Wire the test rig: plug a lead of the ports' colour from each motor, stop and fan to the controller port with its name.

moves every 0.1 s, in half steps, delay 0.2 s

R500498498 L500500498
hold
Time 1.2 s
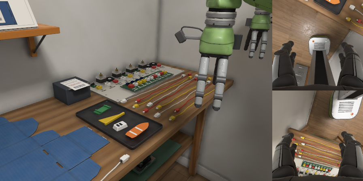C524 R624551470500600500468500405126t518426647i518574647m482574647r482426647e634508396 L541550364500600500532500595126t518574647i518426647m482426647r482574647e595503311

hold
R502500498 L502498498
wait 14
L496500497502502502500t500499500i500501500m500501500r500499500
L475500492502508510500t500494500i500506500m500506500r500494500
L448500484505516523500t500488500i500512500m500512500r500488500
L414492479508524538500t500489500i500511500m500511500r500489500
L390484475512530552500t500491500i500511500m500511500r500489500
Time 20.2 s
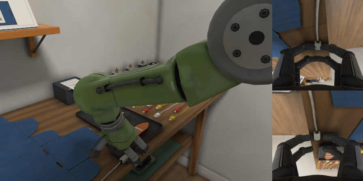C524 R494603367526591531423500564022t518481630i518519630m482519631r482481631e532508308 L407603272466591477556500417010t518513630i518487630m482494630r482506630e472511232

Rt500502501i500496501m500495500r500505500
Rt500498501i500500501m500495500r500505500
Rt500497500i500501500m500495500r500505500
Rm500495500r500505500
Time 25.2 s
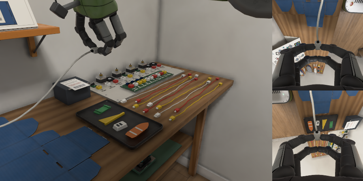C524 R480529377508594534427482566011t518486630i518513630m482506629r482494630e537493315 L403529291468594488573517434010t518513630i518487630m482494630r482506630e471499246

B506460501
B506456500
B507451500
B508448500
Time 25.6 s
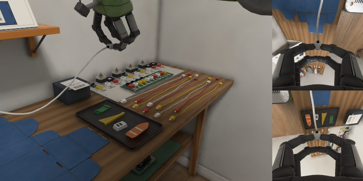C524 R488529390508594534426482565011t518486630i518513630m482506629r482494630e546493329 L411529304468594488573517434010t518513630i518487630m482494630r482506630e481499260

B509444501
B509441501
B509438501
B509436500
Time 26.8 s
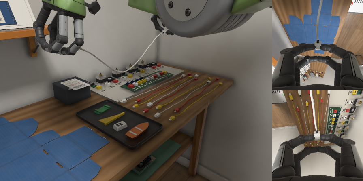C524 R531529456508594534426482565011t518486630i518513630m482506629r482494630e590493397 L455529370467594488574517435010t518513630i518487630m482494630r482506630e525499327

R503498496 B510433501
B509435500
B509437500
B509439501
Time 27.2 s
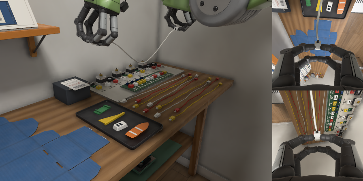C524 R547529481508594534426482565011t518486630i518513630m482506629r482494630e605493421 L471529395467594488574517435010t518513630i518487630m482494630r482506630e541499351

B509441501
B508445501
B508449500
B507453500
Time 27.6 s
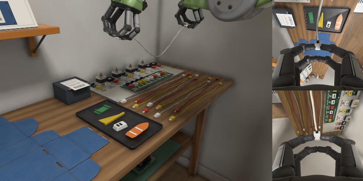C524 R561529502508594534426482565011t518486630i518513630m482506629r482494630e619493442 L485529416467594488574517435010t518513630i518487630m482494630r482506630e554499372

B506457500
B505461501
B505466501
B505471501
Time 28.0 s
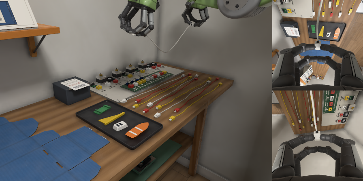C524 R572529519507594534426482565011t518486630i518513630m482506629r482494630e629493458 L496529432467594487574517435010t518513630i518487630m482494630r482506630e565499388

B504476500
B503481500
B502486500
B501491500
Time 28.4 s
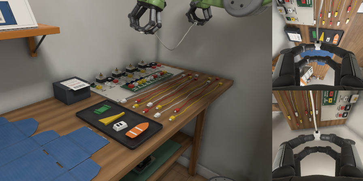C524 R578529529507594534426482565011t518486630i518513630m482506629r482494630e635493467 L502529442467594487574517435010t518513630i518487630m482494630r482506630e570499397

hold
hold
hold
hold
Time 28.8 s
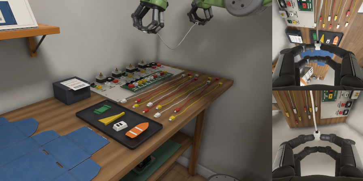C524 R580529532507594534426482565011t518486630i518513630m482506629r482494630e636493469 L504529445467594487574517435010t518513630i518487630m482494630r482506630e572499399

hold
hold
hold
hold
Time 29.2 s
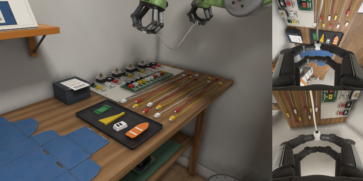C524 R579529531508594534426482565011t518486630i518513630m482506629r482494630e636493469 L503529444468594488574517435010t518513630i518487630m482494630r482506630e571499399

hold
hold
hold
R502502498 L500502498
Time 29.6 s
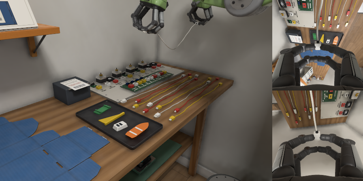C524 R579529531508594534426482565011t518486630i518513630m482506629r482494630e636493469 L504529444468594488574517435010t518513630i518487630m482494630r482506630e571499399

R502510498e500512500 L502510498e500512500
R502522498e498524502 L502522500e500524500
R502534498e498536502 L502534498e500536500
R500544500e500542500 L502544498e500542500
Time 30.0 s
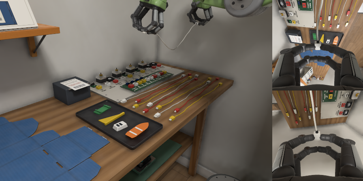C524 R579531531508594534426482565011t518486630i518513630m482506629r482494630e636495469 L504530444468594488574517435010t518513630i518487630m482494630r482506630e571501398

R500554500e500548500 L502554498e500548498
R502550498e500548500 L500552498e500548500
R502548498e500548500 L500548498e500548500
R502544498e500546500 L502542498e500546502
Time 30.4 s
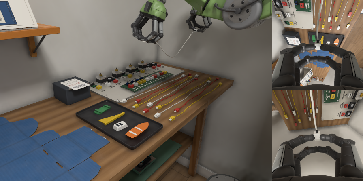C524 R579541531508594534426482565011t518486630i518513630m482506629r482494630e636505469 L504541444468594487574517435010t518513630i518487630m482494630r482506630e572511398

R502542498e500546500 L502542498e500546502
R502544498e500546500 L502546500e500546500
R500546498e500546500 L502546500e500546500
R500544498e500544500 L502544498e500546500
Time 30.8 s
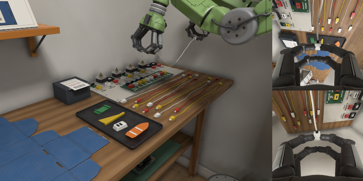C524 R579550531507594534426482565011t518486630i518513630m482506629r482494630e636515469 L503550444468594488574517435010t518513630i518487630m482494630r482506630e572520398

R500542498e498544500 L500542498e500544500
R502540498e500544500 L500540498e500544502
R502542498e500544500 L502540498e500544502
R502544498e500544500 L502544498e500546500
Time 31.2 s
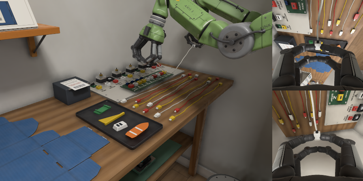C524 R579560531508594534426482565011t518486630i518513630m482506629r482494630e636524469 L503560444468594488574517435010t518513630i518487630m482494630r482506630e572530398

R502544500e500546500 L502544498e500544500
R502540500e498544502 L500540498e500542502
R500538498e498542502 L502538500e498542502
R500530498e498538502 L502530500e498538502
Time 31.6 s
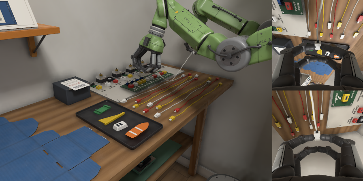C524 R579569531508594534426482565011t518486630i518513630m482506629r482494630e636533469 L504569444468594488574517435010t518513630i518487630m482494630r482506630e572539398

R502518498e498526502 L502518498e498526502
L500506498
hold
hold
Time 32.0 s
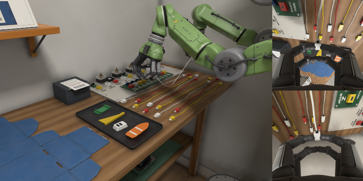C524 R579575531508594534426482564011t518486630i518513630m482506629r482494630e636539469 L504575444468594488574517435010t518513630i518487630m482494630r482506630e571545399

hold
R498502498 L498500500
R488502486497498506500 L485498508496506499500
R476500474492498513500e500514498 L465496519492514497500e488496514
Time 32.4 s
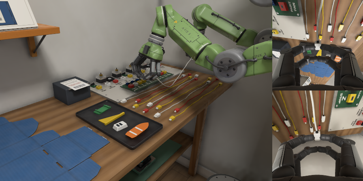C524 R579575531508594534426482565011t518486630i518513630m482506629r482494630e636539469 L503575444468594488574517435010t518513630i518487630m482494630r482506630e571545399

R460502457489496521500 L440492533488522496500
R446504445486494524500 L422492545487526494500
R438504440484492528500t500504498i500495497m500496498r500504498 L416500548485528494500
R442502441484492528500i500494497m500495497r500505497 L423516543486528496500
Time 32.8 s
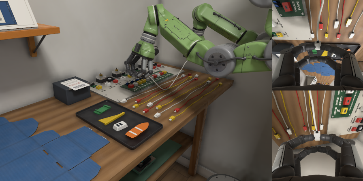C524 R571575523494596528426477564011t518486630i518513630m482506629r482494630e636541468 L492574451469594485565509424010t518513630i518487630m482494630r482506630e561541408

R455502451485494522500t500505497i500492496m500494496r500506496 L445548532490522498500
R469500463489496517500t500506497i500491496m500493496r500507496 L467576519496514499500
R483502477495498509500i500493497m500494497r500506497 L485594508498508500500
Rt500503498i500496498m500497498r500503498 L493594503
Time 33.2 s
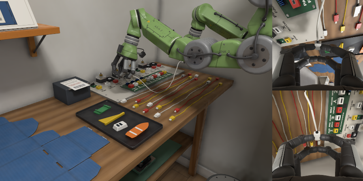C524 R560576513479596518428472563010t518486630i518513630m482506629r482494629e638541467 L480581458470593481553501415010t518513630i518487630m482494630r482506630e553541416

R502500500498500502500t500503499 L500574502
L502550500
L502526498
L502514498
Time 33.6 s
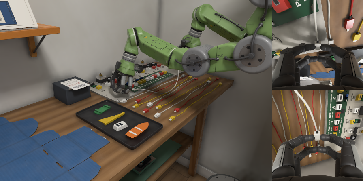C524 R559576512476596516428471563011t518486630i518513630m482506629r482494629e638541466 L478598459469593481551500414010t518513630i518487630m482494630r482506630e552547416

hold
hold
L502500498
hold
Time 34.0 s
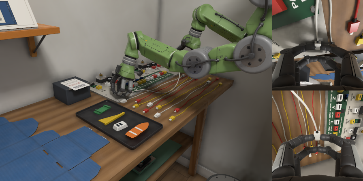C524 R559576512476596516428471563011t518486630i518513630m482506629r482494629e638541466 L478600459469593482551500414010t518513630i518487630m482494630r482506630e552548416

Lt500494497i500509496m500508496r500492496
Lt500498499i500503499m500503499r500497499
Lt500501500i500499500m500499500r500501500
Lt500501500
Lt500502499i500499499m500498499r500502499
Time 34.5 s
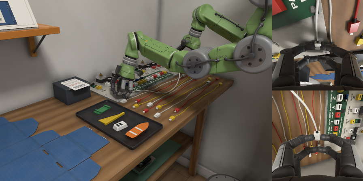C524 R559576512476596516428471563011t518486630i518513630m482506629r482494629e638541466 L478600459469593482551500414012t518514630i518486631m482494631r482506631e552548416

Lt500502499i500498499m500498499r500502499
Lt500506500i500494500m500493500r500507500
Lt500508501i500491501m500487501r500513501
Lt500505501i500495501
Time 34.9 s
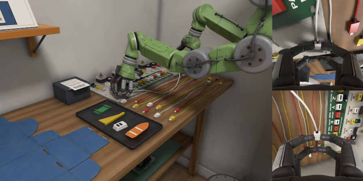C524 R559576512476596516428471563011t518486630i518513630m482506629r482494629e638541466 L478601459469593482551500414018t518517630i518483630m482490630r482510630e552548416

Lt500501500i500499500
hold
R500498498
hold
